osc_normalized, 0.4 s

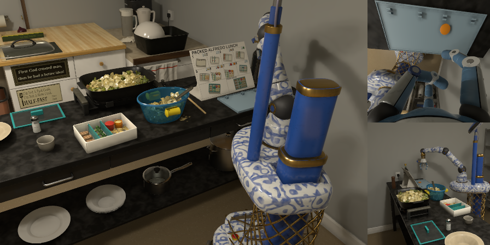R 588 -101 1053, -1 1 -100, -4 -100 -1, 53, tips 0 29 102, 33 19 146, -32 19 147. Base. Camera -1125 612 1690, 86 -13 -50, -14 -99 2

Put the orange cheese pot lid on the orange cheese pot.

[0.000, 0.000, 0.000, 0.000, 0.000, 0.000, 0.25, 0.000, 0.000, 0.000, 0.000, 0.000, 0.000, 0.000, 0.000, 0.000, 0.013, -0.072, -0.046]
